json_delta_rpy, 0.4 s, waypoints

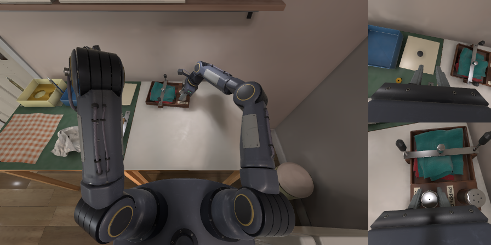R 671 16 47, 4 50 -87, 100 -8 0, 38. L 644 359 189, 49 4 -87, 9 -100 1, 32. Base. Head 0 57. Camera 44 0 716, 54 0 -84, 0 -100 0

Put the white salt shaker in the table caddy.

{"right": {"position": {"x": 0.2, "y": -0.5, "z": 0.1}, "grip": 0.47}, "left": {"position": {"x": 0.0, "y": -0.1, "z": 0.2}}, "base": {"forward": 0.1, "left": -0.1, "turn_left": 0.0}, "head": {"pan": 0.1, "tilt": -0.1}}
